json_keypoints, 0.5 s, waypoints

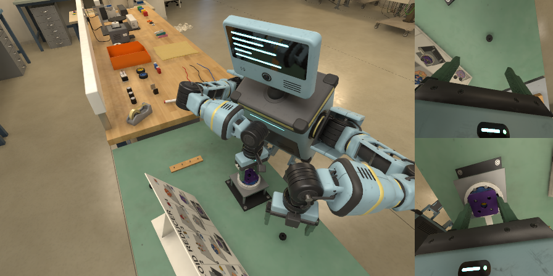R 381 76 106, 0 0 -100, 94 -35 0, 57. L 499 294 165, 0 0 -100, -44 90 0, 102. Base. Camera 860 370 809, -50 -54 -68, -70 71 -5
{"right": {"points": [380.7, 76.0, 226.1, 345.1, 89.5, 106.0, 417.4, 62.8, 106.2]}, "left": {"points": [498.8, 293.3, 285.0, 471.6, 348.5, 165.3, 526.0, 239.0, 164.8]}, "base": [0.0, 0.0, 0.000]}

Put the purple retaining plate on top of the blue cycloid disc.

{"right": {"points": [380.6, 76.1, 216.2, 349.6, 87.9, 96.1, 412.8, 64.5, 96.4]}, "base": [-0.1, 0.0, 0.000]}
